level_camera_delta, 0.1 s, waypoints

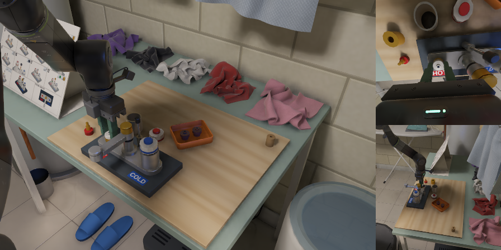R -212 544 666, 0 100 0, 79 1 -61, 27. Base. Camera 619, 0 61 79, 100 -1 0

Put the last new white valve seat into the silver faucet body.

R500500500500500499511 B500501500
